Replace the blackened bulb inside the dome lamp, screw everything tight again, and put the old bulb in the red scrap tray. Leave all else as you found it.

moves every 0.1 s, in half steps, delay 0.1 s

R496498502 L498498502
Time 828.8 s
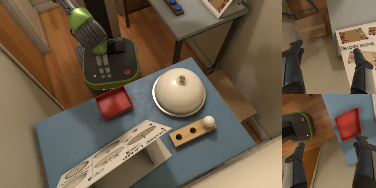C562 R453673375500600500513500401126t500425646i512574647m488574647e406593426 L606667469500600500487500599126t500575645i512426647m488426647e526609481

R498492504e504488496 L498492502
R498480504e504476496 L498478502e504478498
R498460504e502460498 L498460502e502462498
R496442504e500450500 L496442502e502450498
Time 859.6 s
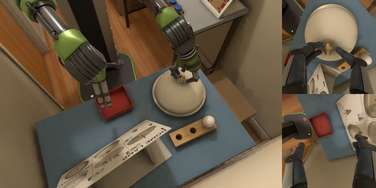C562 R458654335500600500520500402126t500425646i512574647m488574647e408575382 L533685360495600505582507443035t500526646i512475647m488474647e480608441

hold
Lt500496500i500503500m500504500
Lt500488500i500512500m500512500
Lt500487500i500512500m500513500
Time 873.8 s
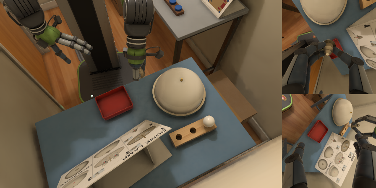C562 R432650365562577486575436482126t500425646i512574647m488574647e360610439 L489660352501600507483507402013t500516644i512484646m488488645e472610449

hold
hold
L498500502
R498504502e500506500 L498504502e500506498
R498516502e500516500 L498516502e500516498
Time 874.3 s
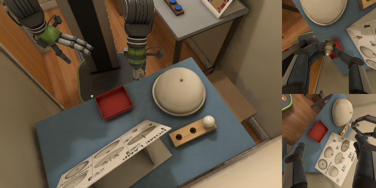C562 R432649365562577486575436482126t500425646i512574647m488574647e360610439 L490660352501600507483507402013t500516644i512484646m488488645e472610449

R498530502e500532500 L498530502e500532498
R500544502e500546500 L498544502i500522489e500544498
R500558502e500554500 L500556502e500554500
R500566502e500556502 L500564502e500556500
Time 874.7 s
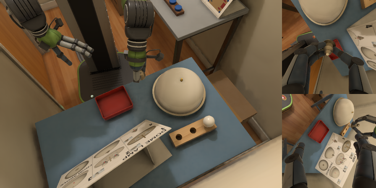C562 R432654365562577486575436482126t500425646i512574647m488574647e360614439 L489664352501600507483507402013t500516644i512484646m488488645e472614449

R500564502e500556502 L500564502e500556500
R498560502e500556502 L498558502e500556500
R498556502e500556500 L498556502e500556498
R498556502e500556500 L498554502e500556498
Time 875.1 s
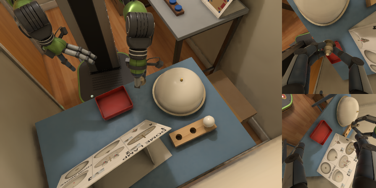C562 R432664365562577486575436482126t500425646i512574647m488574647e360623439 L489674352501600507483507402013t500516644i512484645m488488645e472622450

R498554502e500556500 L500552500e500556498
R500554502e500556500 L500554500e500556498
R500554502e500556500 L500554500e500556498
R500556502e500556500 L500556502e500556500
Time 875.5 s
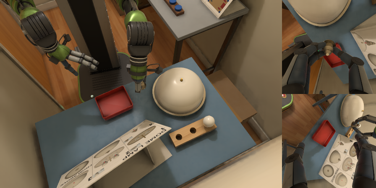C562 R432673365562577486575436482126t500425646i512574647m488574647e360632439 L489683352501600507483507402013t500516644i512484645m488488645e472631449

R498554502e500556500 L498554502e500556500
R498554502e500556500 L498552502e500556500
R498554502e500556500 L498552502e500556500
R500552502e500556500 L500552502e500556498
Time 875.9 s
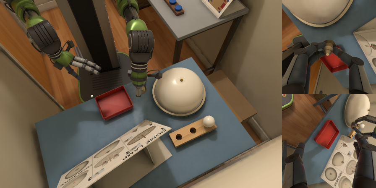C562 R432682366562577486575436482126t500425646i512574647m488574647e360641439 L489692352501600507483507402013t500516644i512484645m488488645e472640450

R500554502e500556500 L500554502e500556498
R500552502e500556500 L500552502e500556498
R500548500e502556498 L500546502e500556498
R498536500e502550498 L498534502e500550498
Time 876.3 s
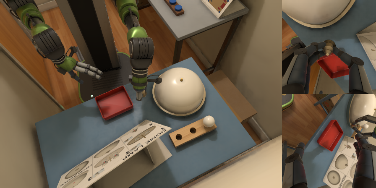C562 R432690366562577486575436482126t500425646i512574647m488574647e360650439 L489701352501600507483507402013t500516644i512484645m488488645e472649450

Re502534498 L498520502e500534498
hold
R500502502
hold
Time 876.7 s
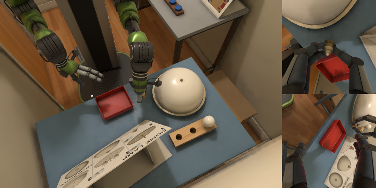C562 R432695365562577486575436482126t500425646i512574647m488574647e360656439 L489705352501600507483507402013t500516644i512484645m488488645e472655450

hold
L500522500
L500542500
L500554500
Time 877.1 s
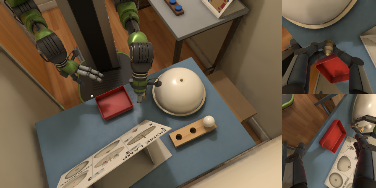C562 R432695365562577486575436482126t500425646i512574647m488574647e360656439 L489707352501600507483507402013t500516644i512484645m488488645e472655449

L500552502
L500542502
L500534502
L500522502
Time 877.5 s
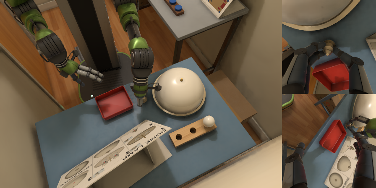C562 R432695365562577486575436482126t500425646i512574647m488574647e360656439 L489715352501600507483507402013t500516644i512484645m488488645e472656449

hold
hold
hold
hold
Rt500504500i500496500m500496500 Lt500484493i500518492m500510496
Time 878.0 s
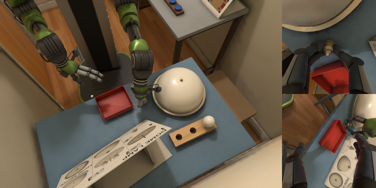C562 R432695365562577486575436482126t500425646i512574647m488574647e360656439 L490717352501600507483507402013t500516644i512484645m488488645e472656449

Rt500512500i500488500m500488500 Lt500494498i500506498m500503499
Lt500501500i500499500m500499500
Rt500511499i500489499m500489499 Lt500502500i500498500m500498500
Rt500503500i500498500m500498500 Lt500503500i500497500m500497500
Rt500514501i500490501m500490501 Lt500504500i500497500m500496500
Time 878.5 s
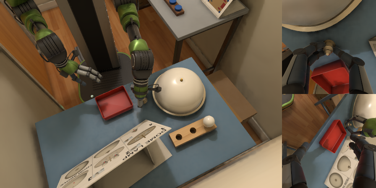C562 R432695365562577486575436482104t500439646i512560647m488560647e360656439 L490717352501600507483507402018t500518644i512481646m488486646e472656449

Rt500504501i500497501m500497501 Lt500514501i500487500m500483500
Rt500512501i500490501m500490501 Lt500517501i500483500m500478500
Rt500495499i500502499m500502499 Lt500514501i500486500m500483500
Rt500495499i500503499m500503499 Lm500491501
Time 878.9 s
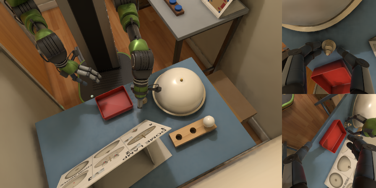C562 R432695365562577486575436482088t500448647i512553648m488553648e360656439 L490717352501600507483507402046t500532645i512469646m488469646e472656449

hold
hold
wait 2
R504498500498496500500 L498496500
R536492495492470504500 L498482502
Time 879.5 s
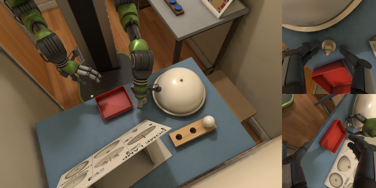C562 R432695365562577486575436482099t500441646i512557647m488557647e360656439 L490717352501600507483507402055t500536645i512464646m488464647e472656449

R574484487486440510500 L500462502
R613478480479410517500 L502430502
R641476477473392521500 L510402502498498502500
R657478476467382523500 L530380507498496504500
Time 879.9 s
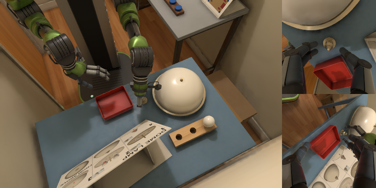C562 R444693363560580500579440513099t500441646i512558647m488558647e366656432 L490710352501600507483507402055t500536645i512464646m488464647e472656450

R665482480463378523500 L555370514498494504500
R668488484457376524500 L585374521498492504500
R668496486453376522500 L607388526498492504500
R668504490445378520500 L627408529498492506500
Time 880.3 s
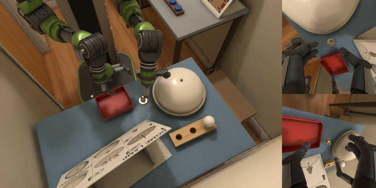C562 R470691360543589518557458571099t500441646i512558647m488558647e387650417 L499691354499600505487505401055t500536645i512464646m488464647e473655448

R664510494441382516500 L639426529498492506500
R652512499440394510500 L649448529498492506500
R630510501446410502500 L653468527498492506500
R588506503462438497500 L655494524498492504500
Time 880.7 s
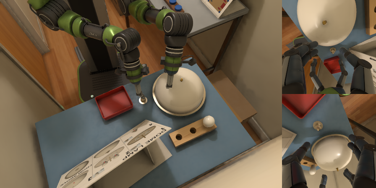C562 R495693359524597511503488599099t500441646i512558647m488558647e405641413 L521680358495600504491503400055t500536645i512464646m488464647e480654442

R546504504478466497500 L653518523496492504500
L649542519496494504500
L643560517496494504500
L629570515
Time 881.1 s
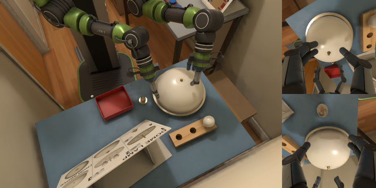C562 R504694359523597503482501598099t500441646i512558647m488558647e410638413 L545683361491600502495501400055t500536645i512464646m488464647e491651437

L609568514498496500500
L570548509498496500500
L536526507
hold
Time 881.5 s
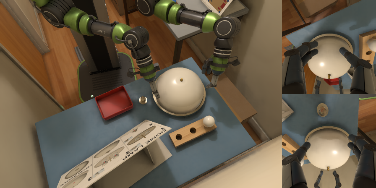C562 R504694359523597503482501598099t500441646i512558647m488558647e410639414 L562693363489599501497500400055t500536645i512464646m488464647e501647434

hold
hold
hold
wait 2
R496496502
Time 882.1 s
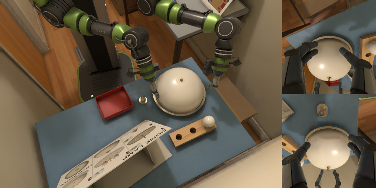C562 R504694359523597503482501598099t500441646i512558647m488558647e410639414 L563694363490599500497500400055t500536645i512464646m488464647e501647434

L496496500
hold
hold
hold
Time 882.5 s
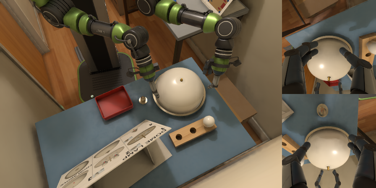C562 R503694359523597503482501598099t500441646i512558647m488558647e410639414 L563694363490599500497500400055t500536645i512464646m488464647e501647434

R498520500 L496520502t500505501i500496501m500496500
R498542500 L496542504t500513501i500488501m500488500
R496566500 L496566504t500521500i500480500m500480500
R498574500 L498574502t500518500i500482500m500482500
R498572500 L498572502
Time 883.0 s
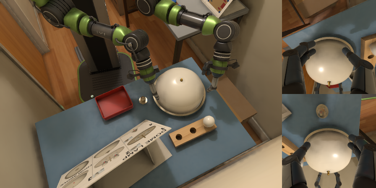C562 R503699359523597503482501598099t500441646i512558647m488558647e410638413 L563699363490599500497500400076t500548646i512454647m488454647e501647435

R498564500 L496562502
R500548502 L494546502
R504532504 L488532500
R510516504 L484516501
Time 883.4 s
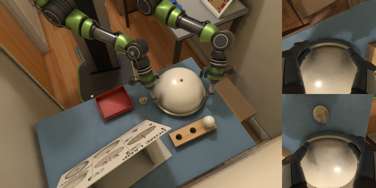C562 R503710359523597503482501598099t500441646i512558647m488558647e412637412 L563710363490599500497500400099t500558646i512443647m488443647e501647435

R514506503 L480508501
R518502503 L478500499
R518498503 L478498499
L480498501
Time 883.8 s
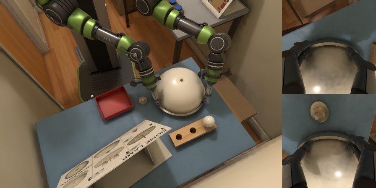C562 R505713359523597503482501598100t500441646i512558647m488558647e415635412 L560712363490600500498500400099t500559646i512443647m488443647e499648435

R512494504
R512490504 L486496503t500498500i500501500m500502500
R510484504m500497501 L486490503t500494501i500504501m500506501
R510476504m500496501 L486482503t500490501i500507501m500509501
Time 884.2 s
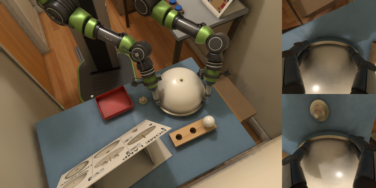C562 R506713359522597503483501599101t500440645i512558647m488561646e416633411 L560712363491600500498500400101t500560646i512443647m488441647e498648436

R510466504m500495501 L488472502t500491501m500510501
R510456502t500501500m500494501 L488464502t500493501i500503500m500509501
R510452502m500493501 L486460503t500496501i500499500m500508501
R510452502 L486460503t500498501i500497500m500506501
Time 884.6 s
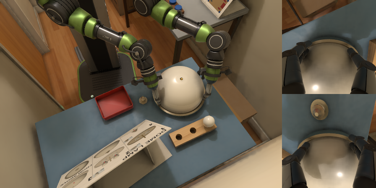C562 R506710359522598503483501599102t500440645i512558647m488561646e415634412 L560709363491600500498500400096t500558646i512449648m488439646e498648436

R510454502m500492501 L486464501t500499500i500496499m500505501
R510464502m500491501 L488474500t500499500
Lt500497500i500500499m500508501
Rt500502500m500491501 L488492500500504502500t500496500i500502500
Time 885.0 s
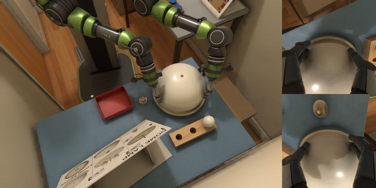C562 R506705359522598503483501599102t500440645i512558647m488561646e414635412 L559703363491600500499500400099t500559646i512446647m488439647e498649436

R510486502m500490501 Li500501501m500507501
Lt500497500i500499500m500505500
Rm500490501 Lt500499501i500498500
R510482502t500503501m500489501 L488494502i500497499m500504500
R510458502 L488472502t500500501m500503501
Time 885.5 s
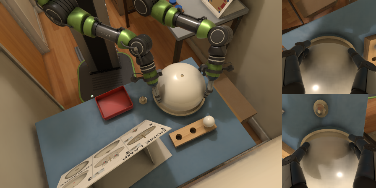C562 R506704359522598503483501599102t500439645i512558647m488560646e414635412 L560703363491600500498500400100t500560646i512445647m488440646e498648436

R510426502t500504501 L488444500t500499500m500503501
R508400502m500489502 L486416501t500496500i500502500m500506501
R504384502m500488502 L482398499t500491501i500505501m500509501
R490382498500502496500t500505501 L468392493500506502500t500490501i500507501m500511501
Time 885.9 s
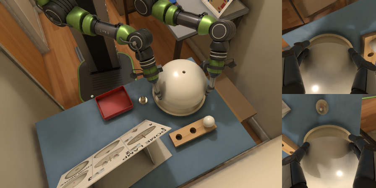C562 R506695359522598503483501599102t500440645i512558647m488560646e413636413 L559695363491600500498499400101t500560646i512444647m488440647e498648436

R472388495500504496500 L451398484500508502500t500492501i500504501m500509501
R446410488500508496500m500487502 L425418473502512502500t500495500i500501500m500508501
R423434485500510498500 L403442463502514504500t500497500i500497500m500507501
R409460481500512498500t500505501m500486502 L388466458502516504500t500499500i500496499m500506501
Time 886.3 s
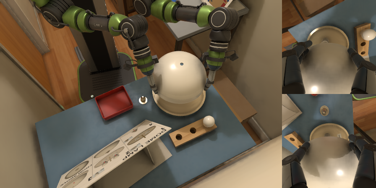C562 R500680357523597502486501599101t500440645i512558647m488560646e410639413 L554680360492600500495499400098t500559646i512449647m488439646e498648434

R401476480500512498500m500485501 L380482456500516504500i500496500m500505501
R399486478500512498500 L378490454500516502500t500499501i500497500
R399490478500512498500 L376494454500516502500i500497500m500504501
R399490478500512498500m500485501 L376496454500516502500i500499500m500504501
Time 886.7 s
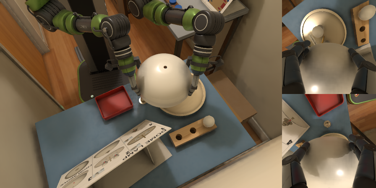C562 R484677354522597501493501600101t500440646i512558647m488560646e400644415 L537677352491600501488500401101t500560646i512444647m488439647e492649433

R399490476498512496500m500484501 L376496454500516504500t500494501i500502500m500508501
R399492476498512496500t500506501 L376496454500516504500t500490501i500506500m500511501
R399492476498512496500 L374496454500516504500t500485501i500510500m500515501
R399492476500512498500 L374496454500516502500t500486501i500507500
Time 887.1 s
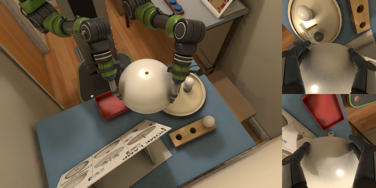C562 R467677350523597499500501600101t500440646i512558647m488560646e390649417 L520677344491600502481500402099t500559646i512447647m488440647e487650432

R399492474500512498500m500483501 L374498454500516502500t500491501i500502500m500511501
R399492474500512498500t500507500 L374498454500516502500t500495500i500497500m500509501
R399492474498512498500m500482501 L374496454500516502500t500498500i500495500m500508501
R399492474498514498500 L374496454500516502500t500499500i500494500m500507501
